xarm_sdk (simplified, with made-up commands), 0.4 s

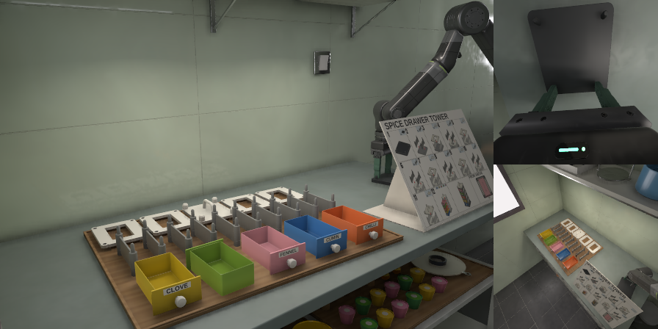R 465 -389 28, 0 0 -100, 99 11 0, 74. Base. Camera 1729 382 410, -61 -75 -24, -77 63 -3
arm.set_servo_cartesian([465.1, -389.4, 27.6, -179.9, 0.2, 96.4])
arm.set_gripper_position(569)
base.move(0.0, 0.0, 0.0)

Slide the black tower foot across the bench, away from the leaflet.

arm.set_servo_cartesian([472.2, -391.0, 27.5, -180.0, -0.2, 87.2])
arm.set_gripper_position(697)
